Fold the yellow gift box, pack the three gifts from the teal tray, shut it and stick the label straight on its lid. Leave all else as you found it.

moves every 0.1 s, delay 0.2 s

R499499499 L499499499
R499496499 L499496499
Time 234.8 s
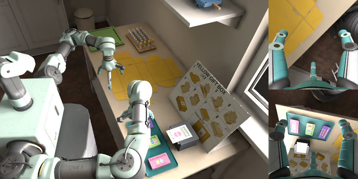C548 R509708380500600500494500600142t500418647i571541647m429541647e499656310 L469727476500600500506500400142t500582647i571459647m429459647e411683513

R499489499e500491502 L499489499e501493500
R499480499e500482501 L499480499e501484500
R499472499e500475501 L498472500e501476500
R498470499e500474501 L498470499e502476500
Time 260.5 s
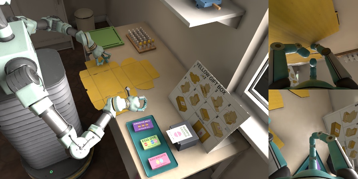C548 R522748444571553547570458443064t500392627i506500643m494500643e442721358 L455757549552585505470513595009t500500647i516491608m484491608e362699578

R500461500 L500453501t500498499
R499448499e519479495 L499441500
R499454500e517480496 L499450499t500499499
R499474499 L499472499
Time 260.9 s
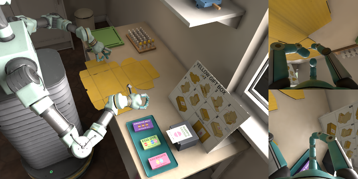C548 R524739444570553547570458443067t500388626i506500643m494500643e446716357 L456745551552585505470513595009t500501647i516491608m484491608e363691582

hold
hold
hold
hold
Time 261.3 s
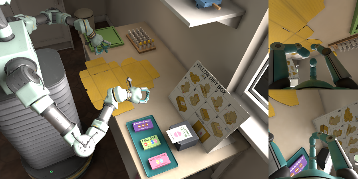C548 R524730444570553547570458443067t500388626i506500643m494500643e449713356 L456735550552585505470513595009t500500646i516491608m484490608e364687583

L499499500
hold
L499499501
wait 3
B498500500
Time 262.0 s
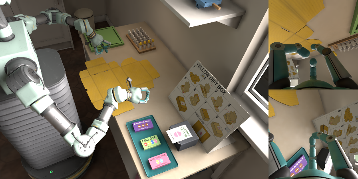C548 R524730444571553547570458443067t500388626i506500643m494500643e448713356 L456735551552585505470513595009t500500646i516491608m484490608e364687583

B488500502
B475501505
L495496498500500499500 B468501506
B473501505
B486501502
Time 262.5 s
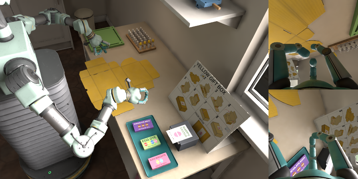C548 R519730443570553548571458443067t500388626i506500643m494500643e441713353 L449736549552585505469513594009t500500646i516491608m484490608e354687579

hold
hold
R504502502
hold
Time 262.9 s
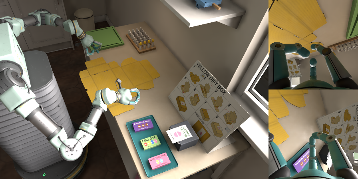C548 R512729441570553548571458444067t500388626i506500643m494500643e439713353 L442735547553585506469513594009t500500646i516491608m484490608e351687578

hold
hold
hold
hold
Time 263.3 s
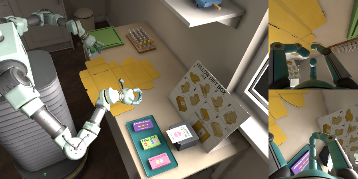C548 R513729442570553548571458444067t500388626i506500643m494500643e439713353 L443735547552585506469513594009t500500646i516491608m484490608e350687578

hold
hold
hold
R505502501503498501500 L490501471492500507500
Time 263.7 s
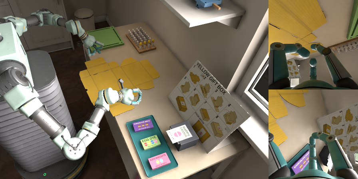C548 R513730442570553548571458444067t500388626i506500643m494500643e439713353 L443735547552585505469513594009t500500646i516491608m484490608e351687578

R512507503506497501500 L483505443483500514500
R517510504508496502500 L479508426479500518500
R517511504508495502500 L480511429479500517500
R517510504508495501500 L482512435481501515500
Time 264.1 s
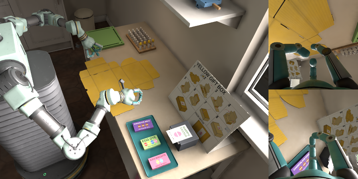C548 R516731443568552552573461444067t500388626i506500643m494500643e439713353 L440737534543590494467522592009t500500646i516491608m484490608e357688576

R517510504508495501500 L483514441483501513500
R516509505508495501500 L486515449486501511500
R516509505508495502500 L489516455489500509500
R516509505508496502500 L493517462492500507500
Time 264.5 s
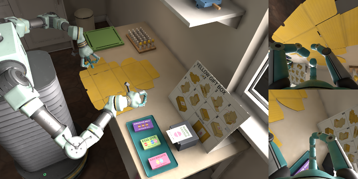C548 R522736445563547562577469445067t500388626i506500643m494500643e441712354 L434742510527592472462537585009t500500646i516491608m484490608e365692571

R516510506508496502500 L495518469495500505500
R516510507508495502500 L498520475
R516509506508495501500 L500522480
R516508504507496501500 L500520487
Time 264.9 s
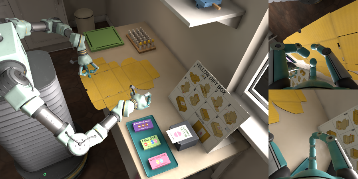C548 R528740448558543570581477447067t500388626i506500643m494500643e445708357 L432749496519591463459542581009t500500646i516491608m484490608e370699566

R515508504506497501500 L500518494
R514507507507496501500 L499514498
R514508508508496501500 L499514500
R514509508508495502500 L500513501
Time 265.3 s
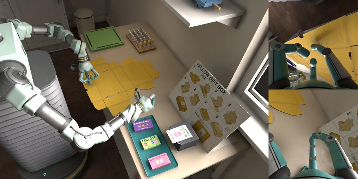C548 R535744450553537576584483449067t500388626i506500643m494500643e449708363 L432756491519591463459542581009t500500646i516491608m484490608e371704562

R515509507508495502500 L500513501t500501501
R511506506506496501500 L501510501
L502507501t500502502
R500499502 L502504501
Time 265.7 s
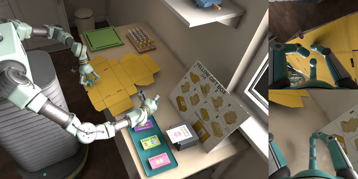C548 R541747453547530583588491453067t500388626i506500643m494500643e449715378 L432761491519591463459542581010t500498646i516491608m484490608e370707561

R499497500 Lt500503502
hold
hold
hold
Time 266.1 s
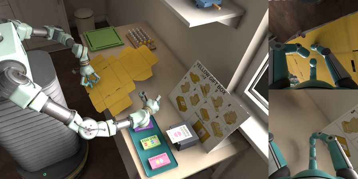C548 R541748453546529584588492454067t500388626i506500643m494500643e450715379 L433763492519591463459542581009t500499647i516491608m484490608e370707561

hold
R498498501
Lt500503501
hold
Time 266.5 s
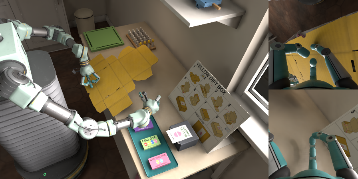C548 R541748453546529584588492454067t500388626i506500643m494500643e450715379 L433763492519591463459542581009t500499647i516491608m484490608e370707561

hold
R495499511501498500500 L499499500499496499500
R491501522502496499500 L498499500499493498500
R488501531502494499500 L498499500499490498500
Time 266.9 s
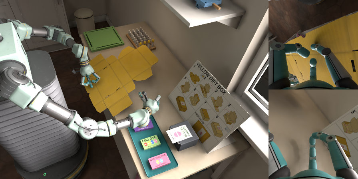C548 R541748454546529584588492454067t500388626i506500643m494500643e450715380 L433763492519591463459542581009t500500647i516491608m484490608e370707561

R486502532501494499500 L498499500499488498500
R485501534500495499500 L498500500499487498500
R484502536500496500500 L498500500498486498500
R482501538500496500500 L498499499498486497500
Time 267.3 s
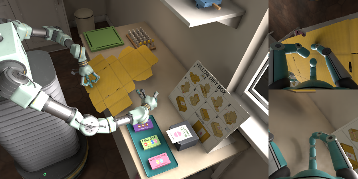C548 R537749464541527587591492460067t500388626i506500643m494500643e449717387 L433763492526590464449544574009t500500647i516491608m484490608e366709561

R482500539500496500500 L497498499498485497500
R484500533500497500500 L497494499499483497500
R487499526500498500500 L497489499499482497500
R492499514 L499484499498479496500t500501501e495511493
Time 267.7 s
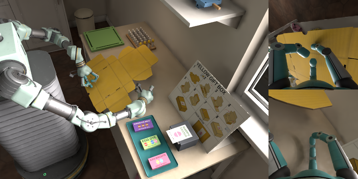C548 R530750478536527589593492465067t500388626i506500643m494500643e448718393 L433763491535588468438548563009t500500647i516491608m484490608e363713560

R495498506t500501500 L502481499498476496500e498512490
L515478503497470495500t500498499
Rt500502501 L529477507497466494500
Rt500501500 L540479512496464494500
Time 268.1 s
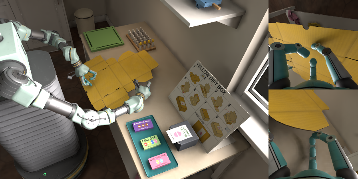C548 R528751484535527590594492466066t500389627i506500643m494500643e448719395 L434757492547586478426552542010t500502648i516491608m484491608e362717557

L543484515496464494500
Rt500499499 L541492516497469494500
Rt500497499 L535500515498475495500
Rt500496498 L523507510499485497500
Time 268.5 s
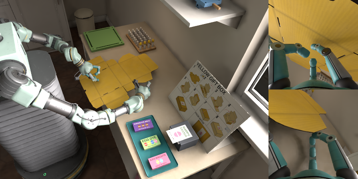C548 R528751484535527590594492466065t500390627i506500643m494500643e448719395 L448751498559581499419559504009t500500647i516491608m484490608e370721548

Rt500496498 L512512506500493499500
Rt500498499 L504515503500498499500
Rt500501501 L501516501
Rt500504503 L500519500
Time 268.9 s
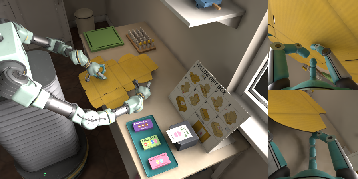C548 R528751483535527590594491466068t500386625i506500643m494500643e448719395 L457754502560579509422561489009t500499646i516491608m484490608e372723544

Rt500503501 L500521500t500505503
R499498501 L500518500t500507505
Rt500501499 L501513501500500501500
Rt500500498 L502511501t500513509
